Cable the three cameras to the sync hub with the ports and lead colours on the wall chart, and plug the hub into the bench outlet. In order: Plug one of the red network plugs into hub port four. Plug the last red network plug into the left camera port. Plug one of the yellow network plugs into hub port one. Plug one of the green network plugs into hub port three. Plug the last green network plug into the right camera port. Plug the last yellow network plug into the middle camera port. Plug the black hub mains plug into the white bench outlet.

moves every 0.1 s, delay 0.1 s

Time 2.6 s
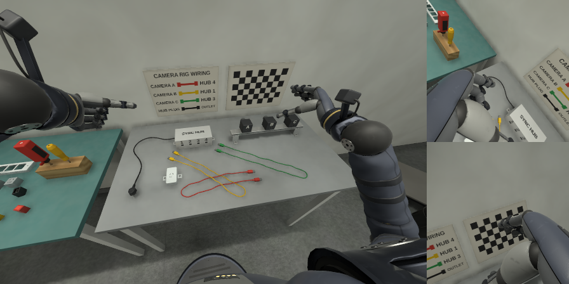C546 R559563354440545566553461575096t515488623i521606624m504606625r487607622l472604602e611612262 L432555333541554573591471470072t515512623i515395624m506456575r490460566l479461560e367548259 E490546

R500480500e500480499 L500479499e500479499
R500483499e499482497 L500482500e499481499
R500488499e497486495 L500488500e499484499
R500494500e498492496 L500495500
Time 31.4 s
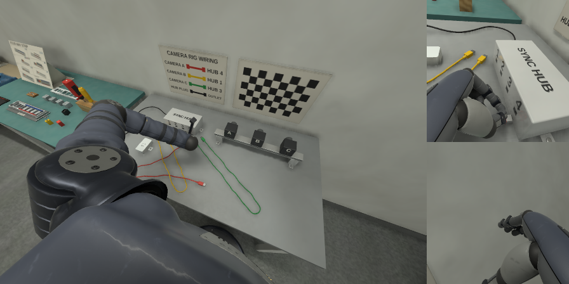C554 R629562276504545589591461516096t515488623i521606624m504606625r487607622l472604602e600609174 L459664388521572566595500469000t517459622i517451623m507455563r490457556l478458551e416580334 E534553

L504500505500496500500t499502503i499496503m500501512r500503510l500503509
R499500500 L503501504t499501503
L502501504500499500500t499499502i499499502
L500501503t500497499i500503499
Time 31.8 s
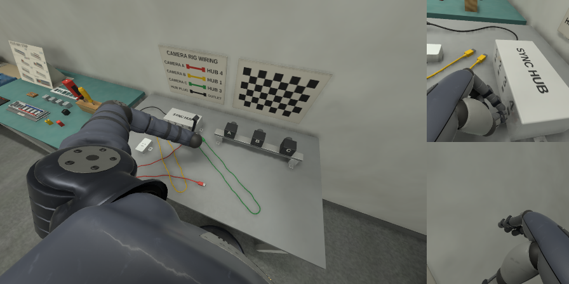C554 R629562277504545589591461516096t515488623i521606624m504606625r487607622l472604602e600609174 L460664390518572567597500475000t515461624i517447625m507457572r490460564l478461558e419581335 E534553

Lt502483494i503517493m500500498r500499498l501499498
Lt504472487i506528486m500500497r500500497
L499499498t503477490i504522489r500500498
L497496491t502489495i502510495
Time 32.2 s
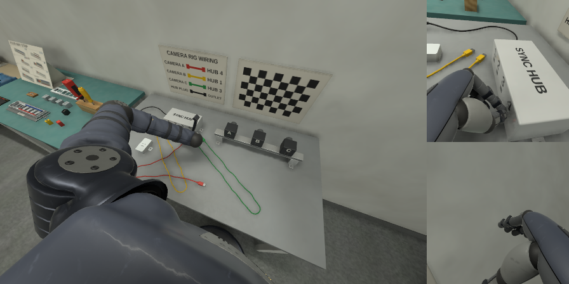C554 R629562277504545589591461516096t515488623i521606624m504606625r487607622l472604602e600609174 L460665391517572567597500475000t514458624i517449625m507456573r490460564l479461558e419581335 E534553

L494494483501501500500t502508499i500491500m500500502r500500502l500500501
L491494475502502499500t501520500i498480501l500500502
L489493471503502499500t500520501i498480501r500500502
L489493470503502500500
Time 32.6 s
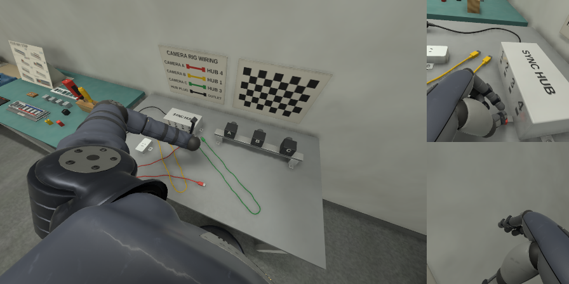C554 R629562277503545589591461516096t515488623i521606624m504606625r487607622l472604602e600609174 L458663384519571568597500474001t515464623i517441625m507456573r490460565l479461559e415580333 E534553

L491493472502502500500t500505500
L493493478502502499500i500499500
L495494485
L498496493t500500501i500501500
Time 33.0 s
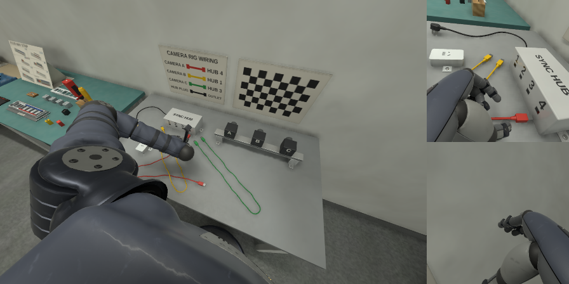C554 R629562277503545589591461516096t515488623i521606624m504606625r487607622l472604602e600609174 L454659373521568570596500471021t515478624i515428626m507456574r490460566l479461559e409578331 E534553

Lt500499501
L500500500
Li500501500
L500501502
L501505508500503500500
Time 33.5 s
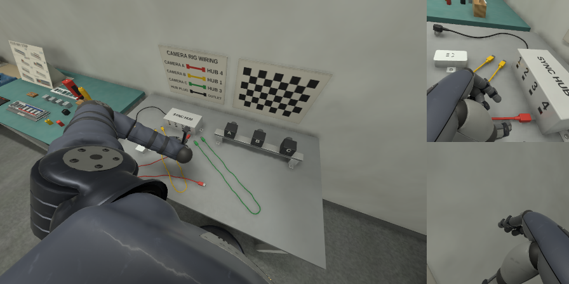C554 R629562277503545589591461516096t515488623i521606624m504606625r487607622l472604602e600609174 L453658371522568570596500471020t515477625i515429626m507456574r490460566l479461559e408577330 E534553

L503508515500506500500t501498500i500502500
L504511519500508500500t500493499i500507499r500500499l500500499
L504513520500508500500t500499500i500502500r500499500l500501500
L504514520500509501500t500493498i500507498m500500499r500500499l500500499
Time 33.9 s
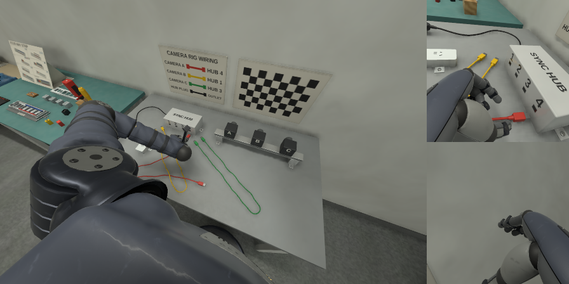C554 R629562277503545589591461516096t515488623i521606624m504606625r487607622l472604602e600609174 L455662376527568568593500464016t515475624i515432626m507456574r490460566l479461559e409578330 E534553

L504514517500508501500t500501500i500499500m500500501r500500501l500500501
L503514513500505500500
L503513508500503500500
L502512505
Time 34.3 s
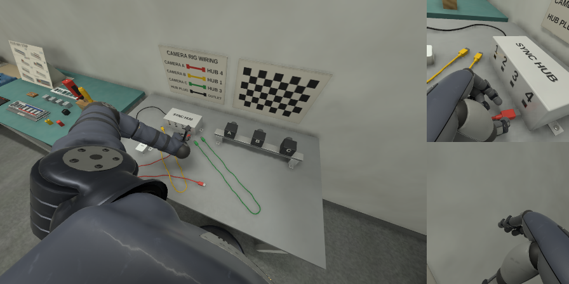C554 R629562277503545589591461516096t515488623i521606624m504606625r487607622l472604602e600609174 L457668384533568565589501454012t515473624i516434625m507456574r490460566l478461560e411580331 E534553

L502509504
L501505502
L500501500
hold
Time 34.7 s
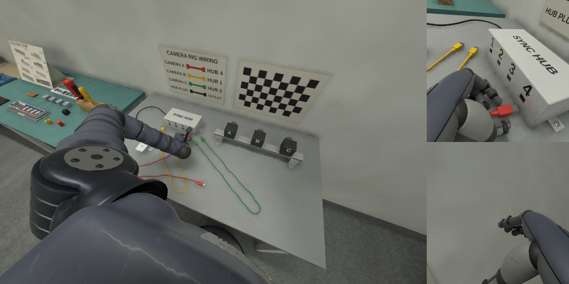C554 R629562277503545589591461516096t515488623i521606624m504606625r487607622l472604602e600609174 L458672386534568565588501453014t515474624i516433625m507456575r490460566l478461560e413582332 E534553

Lt500496500i500504500
hold
Lt500496500i500504500
Lt500496500i500504500
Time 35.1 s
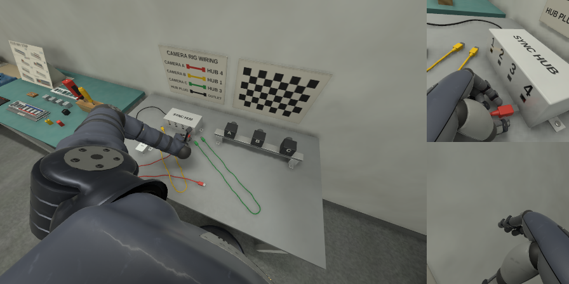C554 R629562277503545589591461516096t515488623i521606624m504606625r487607622l472604602e600609174 L458672386534568565588501453009t515470624i516436625m507456575r490460566l478461560e413582332 E534553

Li500504500
Lt500496500i500505500
Lt500501500i500501500
Lt501494498i501506498m500500499r500500499l501500499
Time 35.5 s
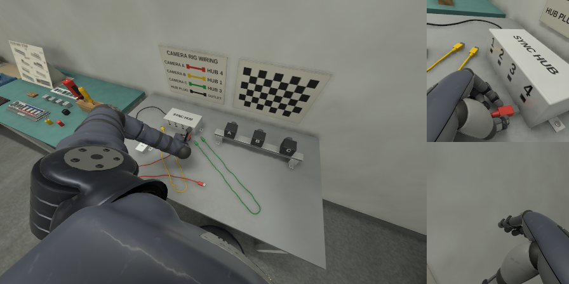C554 R629562277503545589591461516096t515488623i521606624m504606625r487607622l472604602e600609174 L458672386534568565588501453005t515468624i515439626m507456575r490460566l478461560e413582332 E534553

Lt501487496i502512495m500500497r500500497l501500497
Lt502483494i503516494
Lm500500497r500500497l501500497
Lm500500497r500500497l501500497
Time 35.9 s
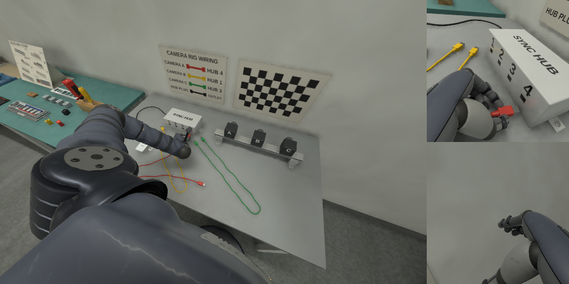C554 R629562277503545589591461516096t515488623i521606624m504606625r487607622l472604602e600609174 L458672386534568565588501453003t515467624i516441625m507456572r490460564l479461557e413582332 E534553

Lm500500497r500500497
Lm500500497r500500497l500500498
Lm500500497r500500497l500500498
L500499499
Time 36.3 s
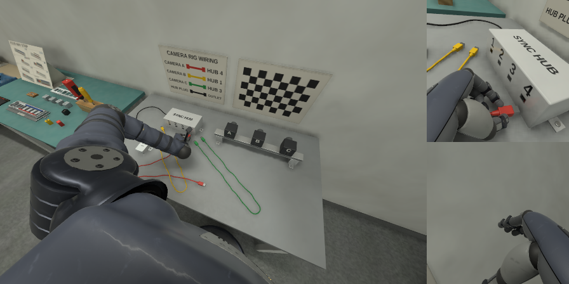C554 R629562277503545589591461516096t515488623i521606624m504606625r487607622l472604602e600609174 L458672386534568565588501453003t515466624i517441625m507456568r490460560l479461554e413582332 E534553

L499494496500499500500i502516494m500500497r500499498l500499498
L497489494500498500500
L497488493499494501500m500500497r500499498
L499489492498491501500
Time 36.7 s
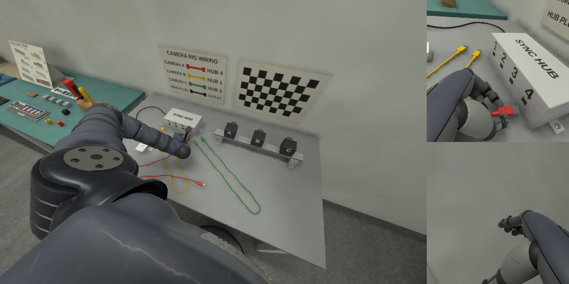C554 R629562277503545589591461516096t515488623i521606624m504606625r487607622l472604602e600609174 L457669384533568565589501454003t515466624i516441625m507456565r490460558l479460552e412581331 E534553

L500490493499491502500m500499498r499499499l500499499
L500491496499492502500
L502495502499494501500
L503498506r500498499
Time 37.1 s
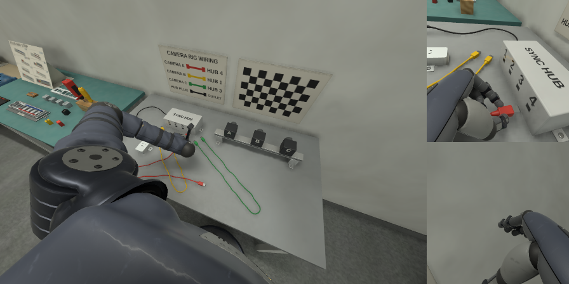C554 R629562277503545589591461516096t515488623i521606624m504606625r487607622l472604602e600609174 L456665382522571567594502467003t515466624i516441625m507455563r490459556l478459551e412580332 E534553

L502500505500499500500
hold
hold
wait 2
L500500500
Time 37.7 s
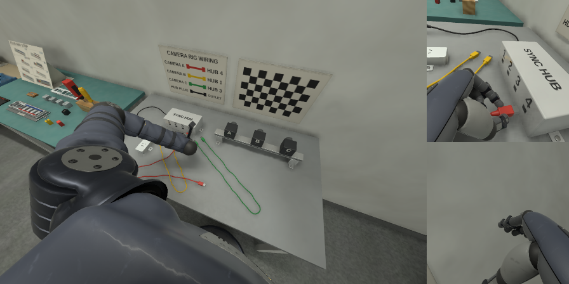C554 R629562277503545589591461516096t515488623i521606624m504606625r487607622l472604602e600609174 L457665383521571568595502469003t515466624i516441625m507455563r490457556l478459551e414581333 E534553

L501501502501500501500
L502501504501501501500
L502500505
L502500504
L502500504
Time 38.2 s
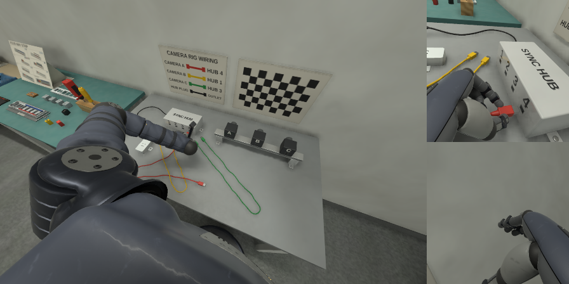C554 R629562277503545589591461516096t515488623i521606624m504606625r487607622l472604602e600609174 L457665385521570568595503468003t515466624i516441625m507455563r490457556l478459551e415581333 E534553

L502500505
L503500505
L502500505
L502499504501500500500
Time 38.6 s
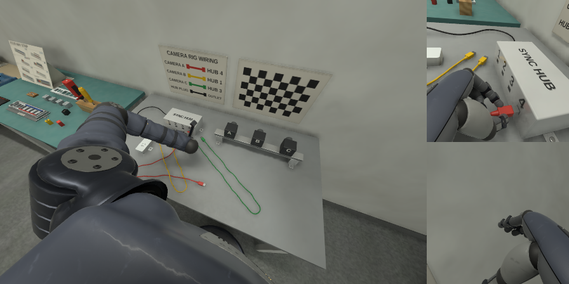C554 R629562277503545589591461516096t515488623i521606624m504606625r487607622l472604602e600609174 L458665387521570568595503468003t515466623i516441625m507455563r490457556l478459551e416581333 E534553

hold
hold
hold
L503501505500498500500t504477491i504524490
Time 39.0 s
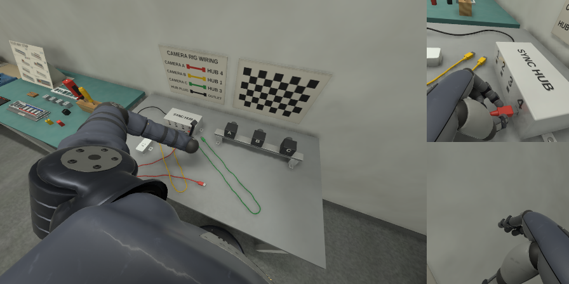C554 R629562277504545589590461516096t515488623i521606624m504606625r487607622l472604602e600609174 L459665387521570568595503468003t514466623i516441625m507455563r490457556l478459551e416582334 E534553

L505500508500496500500t505471488i506529486
L506499510500496500500
L507499510500496499500i504530485
L508500511501496499500
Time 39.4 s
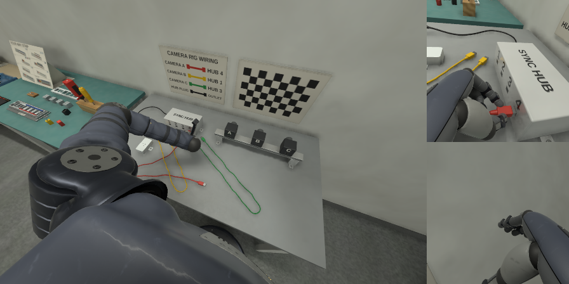C553 R629562277504545589590461516096t515488623i521606624m504606625r487607622l472604602e600609175 L459665389517570569596504472002t513464623i516440625m507455563r490457556l478459551e418583335 E534553

L509502512
L508502513501499500500
L507503514
R502502504 L506502514501502499500
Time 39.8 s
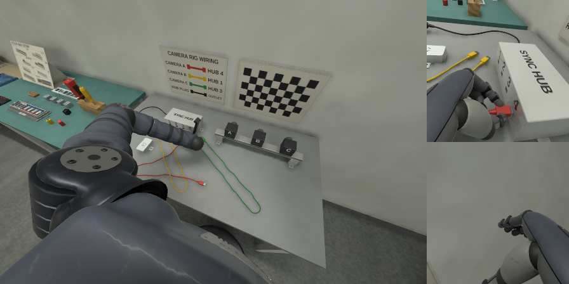C553 R629562277504545589590461516096t515488623i521606624m504606625r487607622l472604602e601610176 L460665390514570570597504477001t511463623i516439625m507455563r490457556l478459551e421584336 E534553

L505500514
L505500512
L505500510501500500500
R501500504 L505501510501499500500
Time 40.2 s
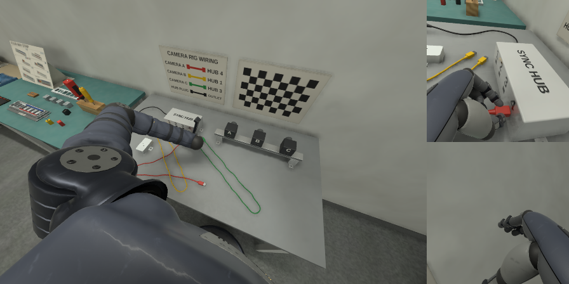C553 R629562277503545589590461516096t515488623i521606624m504606625r487607622l472604602e600610175 L460665391515570570597503476001t511463622i516439625m507455563r490457556l478459551e420583336 E534553

hold
hold
L505501510
hold
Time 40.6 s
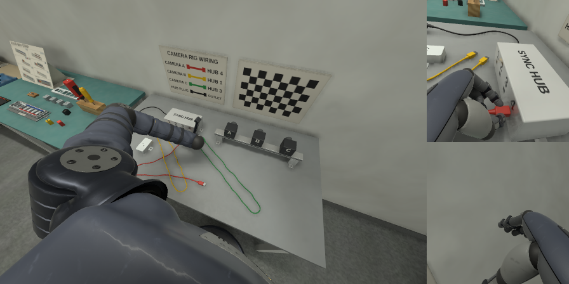C553 R629562277504545589590461516096t515488623i521606624m504606625r487607622l472604602e601609175 L460665391514570570597504477001t511463622i516439625m507455563r490457556l478459551e421584336 E534553

hold
L503501505
L501501501500500500500
L500500499t507474488
L499500498
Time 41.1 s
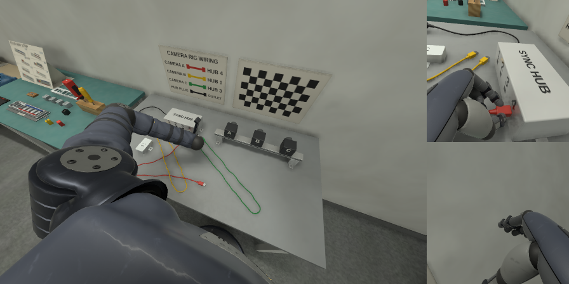C554 R629562277504545589590461516096t515488623i521606624m504606625r487607622l472604602e600609174 L460665389514570570597504477001t512463623i516439625m507455563r490457556l478459551e420584335 E534553

L499500498
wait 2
R500500500
Lt503479492i503524490
L500499500t501493498i501508498
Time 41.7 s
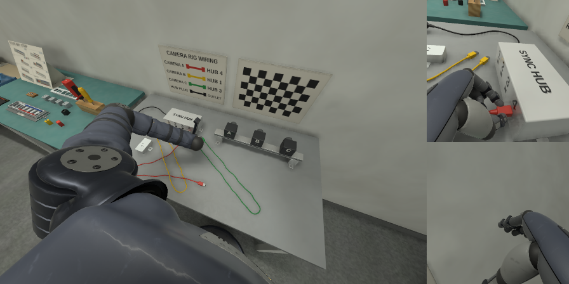C554 R629562277503545589591461516096t515488623i521606624m504606625r487607622l472604602e600609174 L460665389514570570597504477001t513464623i517440625m507455563r490457556l478459551e420583335 E534553

L500499501t500501500i499499500
L500499501t499502500i498498500
Lt500503500i499497500
L500500499t500503500i499496500
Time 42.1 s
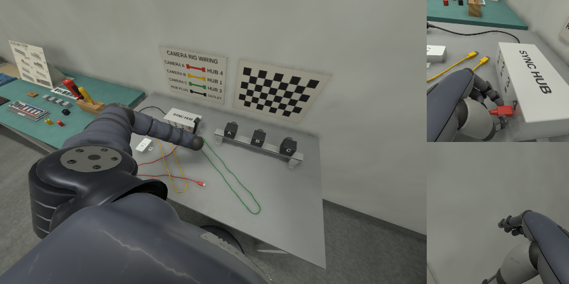C554 R629562277503545589591461516096t515488623i521606624m504606625r487607622l472604602e600609174 L460665389514570570597504477005t512466623i517437626m507455563r490457556l478459551e420583335 E534553

Lt502508500i499495499m500501505r500502504l500500503
Lt502507501m500501506r500501504l500501503
Li499498500m499500506r500502507l501502506
L499499499t501504501i499497500m499500506
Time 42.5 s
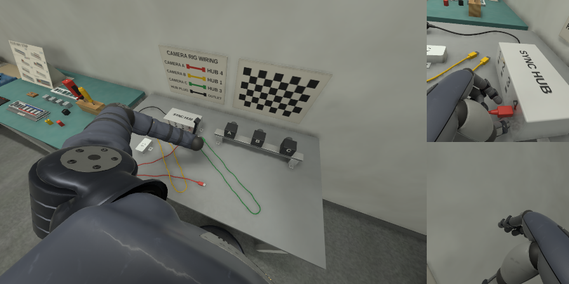C554 R629562277503545589591461516096t515488623i521606624m504606625r487607622l472604602e600609174 L460665389514570570597504477014t514474624i516432625m507456568r490458559l478459554e420583335 E534553

L498492494m500500502r500500504l500500503
L496486488500501500500m500500502r500500502l500500502
L496484482500506500500m500500502r500500502l500500502
L497486477500511500500m500501503
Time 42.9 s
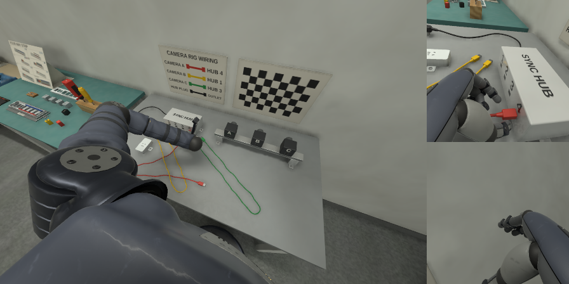C554 R629562277503545589591461516096t515488623i521606624m504606625r487607622l472604602e600609174 L459661385515570570597504475018t515476624i515430625m506456571r490459564l478460558e417581334 E534553

L498490476500514500500m500500502
L500494477500517499500m500500501r500500501
L501495478500518499500
L501495478500518499500
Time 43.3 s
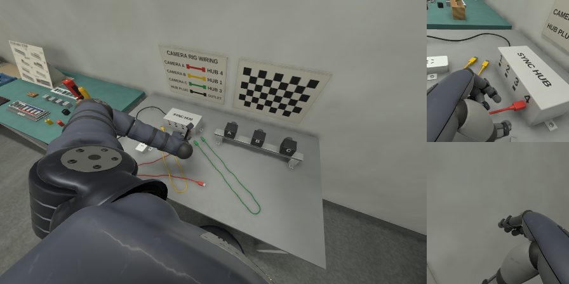C554 R629562277503545589591461516096t515488623i521606624m504606625r487607622l472604602e600609174 L459656375531570564589503454019t515477624i515430625m506456574r490459566l479461559e408576330 E534553

L501496477500518500500
L501497477500519500500
L502497478500518499500
L502497478499518499500
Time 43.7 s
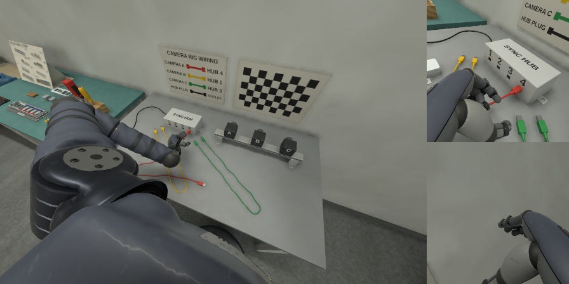C554 R629562277503545589591461516096t515488623i521606624m504606625r487607622l472604602e600609174 L460655365547570553573503432019t515477624i515430625m506456574r490459566l479461559e400571325 E534553

L502498477499518499500
L503498478500518499500
L503498478500518499500
L503498478500519499500
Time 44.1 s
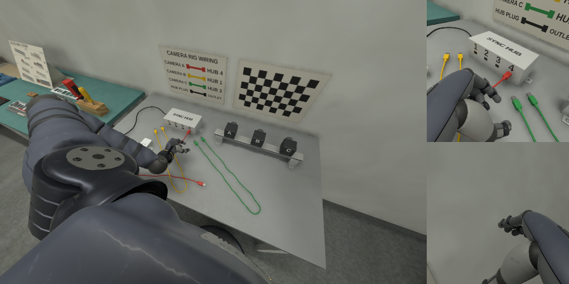C554 R629562277503545589591461516096t515488623i521606624m504606625r487607622l472604602e600609174 L462654354560570538552502415019t515477624i515430625m506456574r490459566l479461559e393566320 E534553

L504499478499519500500
L504500478499518500500
L504500479500518499500
L504500479500518499500
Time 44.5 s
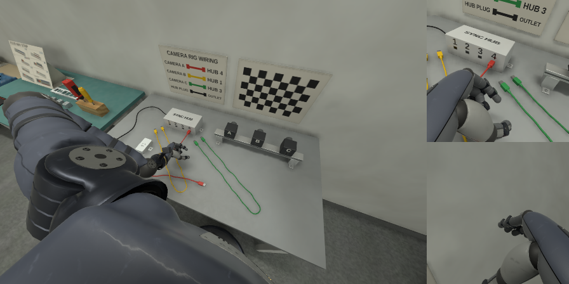C554 R629562277503545589591461516096t515488623i521606624m504606625r487607622l472604602e600609174 L464653344569570520527501404019t515477624i515430625m506456574r490459566l479461559e389561316 E534553

L504501479500518499500
L505501479499518499500
L505502479499518500500
L506502479500518500500
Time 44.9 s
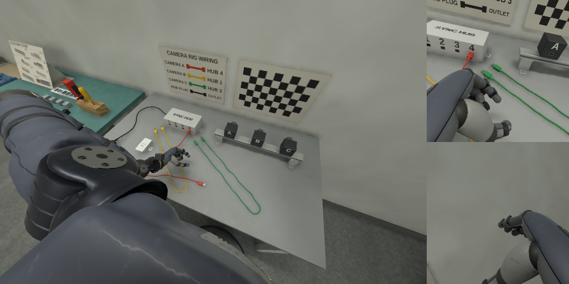C554 R629562277503545589591461516096t515488623i521606624m504606625r487607622l472604602e600609174 L466654335572569503503500400019t515477624i515430625m506456574r490459566l479461559e387558314 E534553

L507503479500518499500
L507504480499518499500
L507505481499517499500
L507506482500515499500
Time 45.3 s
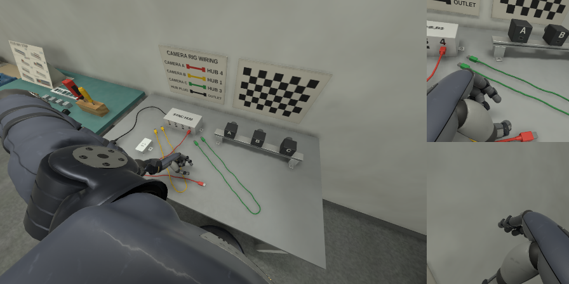C554 R629562277503545589591461516096t515488623i521606624m504606625r487607622l472604602e600609174 L469655324570569480473500404019t515477624i515430625m506456574r490459566l479461559e386557313 E534553

L507510484500511500500
L508512486500508500500
L506508491
hold
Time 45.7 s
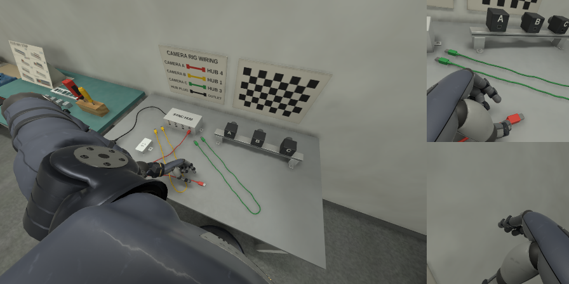C554 R629562277503545589591461516096t515488623i521606624m504606625r487607622l472604602e600609174 L472659318567568470459500409019t515477624i515430625m506456574r490459566l479461559e388561316 E534553

hold
hold
L504506499500499500500
L509513497500497500500t500498500i500503500e511514511
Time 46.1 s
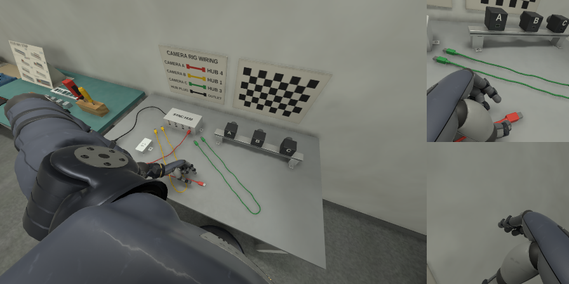C554 R629562277503545589591461516096t515488623i521606624m504606625r487607622l472604602e600609174 L472660317567568470459500409019t515477624i515430625m506456574r490459566l479461559e389562316 E534553

L511517496499495500500t500495499
L511517497500495501500t500498500
L509516495500497501500t500494499i500505499r500500499
L507513496500498500500t500501500i499500500r500501500
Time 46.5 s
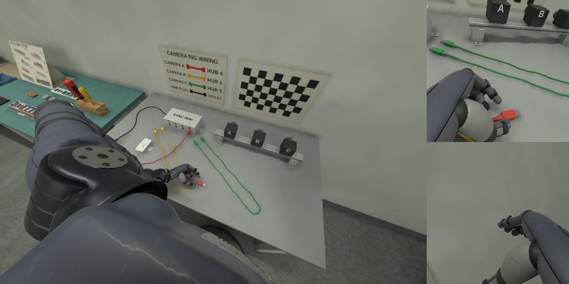C554 R629562277503545589591461516096t515488623i521606624m504606625r487607622l472604602e600609174 L477667315568568474464500407014t515473624i515432625m506456574r490459566l479461559e394570320 E534553

L505511498i500499500
L504509499
hold
hold
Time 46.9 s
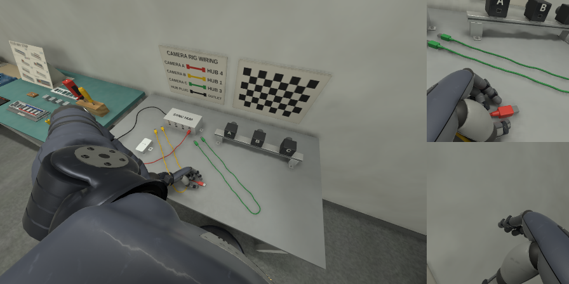C554 R629562277503545589591461516096t515488623i521606624m504606625r487607622l472604602e600609174 L479672314569568475466500406015t515474624i515432625m506456574r490460566l479461559e398575322 E534553

hold
L500500499t500496500i499503500
hold
Li500504500
Lt500497500i500504500
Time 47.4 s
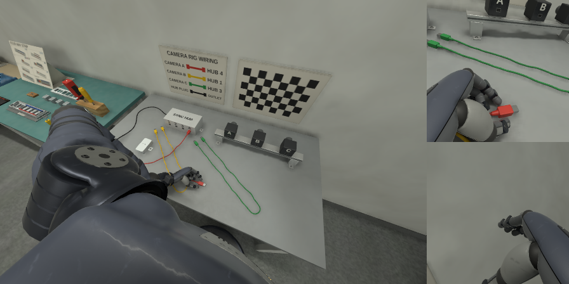C554 R629562277503545589591461516096t515488623i521606624m504606625r487607622l472604602e600609174 L479672314568568475466500406013t515472624i515433625m506456574r490460566l479461559e398576322 E534553

Lt500497500i500504500
Lt500497500i500504500
Lt500497500i501504500
Lt500497500i501505500
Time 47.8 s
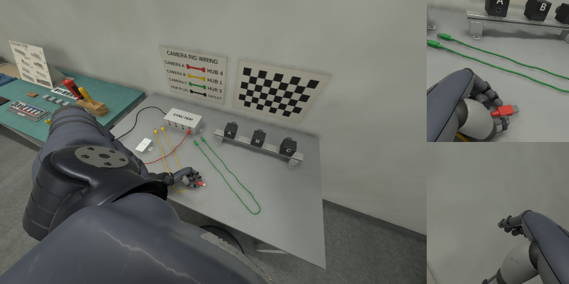C554 R629562277503545589591461516096t515488623i521606624m504606625r487607622l472604602e600609174 L479672314568568475466500406006t515468624i515438625m506456574r490460566l479461559e398576322 E534553

Lt500498499i500503499
Lt501492498i501509497m500500498r500499498l500500498
Lt501485495i502515494m500500497r500500497
Lt502484494i503515494m500500497r500500497l501500497
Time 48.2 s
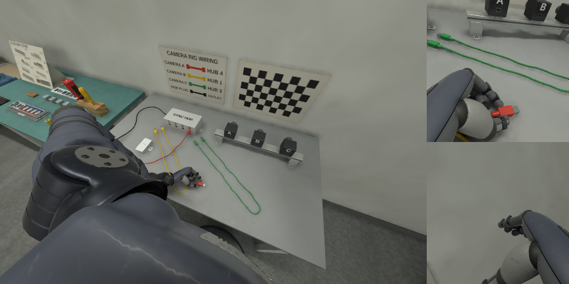C554 R629562277503545589591461516096t515488623i521606624m504606625r487607622l472604602e600610174 L479672314568568475465500406004t515468624i516440625m506456574r490460566l479461559e398576322 E534553

Lt502483494i503516494m500500497r500500497
Lm500500497r500500497l501499498
Lt501484495m500500497r500500497l500500498
Lm500500497r500500497l500500498
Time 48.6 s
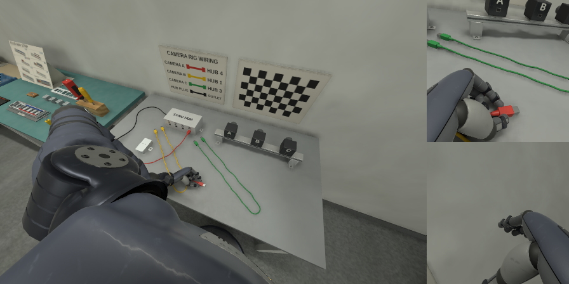C554 R629562277503545589591461516096t515488623i521606624m504606625r487607622l472604602e600610174 L479672314568568475466500406003t515467624i516441625m506456570r490460562l479460556e398576322 E534553

hold
L500495501t502484495m500500497r500499497l500499498
L501487502
L504482505500496500500m500500497l500499498
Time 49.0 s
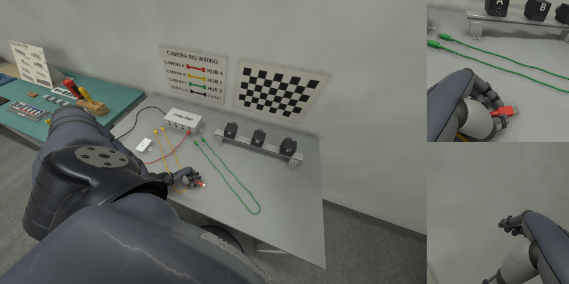C554 R629562277503545589591461516096t515488623i521606624m504606625r487607622l472604602e600609174 L479672314568568475465500406003t515466624i516441625m507456567r490460559l479460554e398575322 E534553

L507484509500491500500
L510487512500487500500m500499498r499499499l500499499e505499506
L511490512500484500500e519502518
L511491514500482500500e529503525
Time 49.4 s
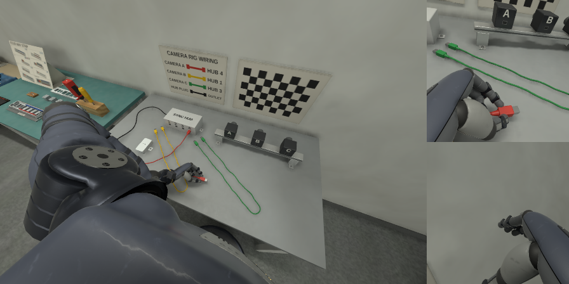C554 R629562277504545589591461516096t515488623i521606624m504606625r487607622l472604602e600610174 L482665317570568481474500403003t515466624i516441625m507456564r490459557l478459552e397572322 E534553

L511492515500482501500r500498499e531504524
L511493514500482501500e529507519
L512494513501482501500e526511514
L512494514501481500500e524513511
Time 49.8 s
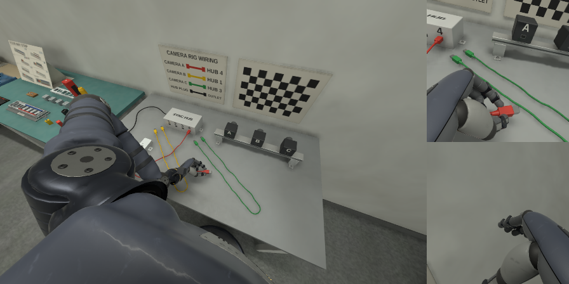C554 R629562277504545589591461516096t515488623i521606624m504606625r487607622l472604602e600609174 L487660325573569502503499400003t515466624i516441625m507455563r490457556l478458551e408573332 E534553

L512494514500481500500
L513494514500482500500
L514494514500482501500
L513494514500482501500
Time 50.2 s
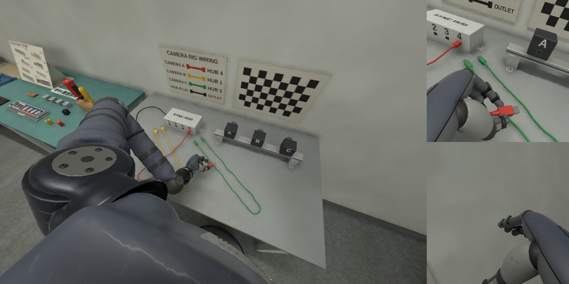C554 R629562277504545589591461516096t515488623i521606624m504606625r487607622l472604602e600609174 L492658332569569522531500405003t515466624i516441625m507455563r490457556l478458551e418579336 E534553

L513493514500482500500
L513493514500481500500
L514494514500481501500
L514494514500482501500e530509505
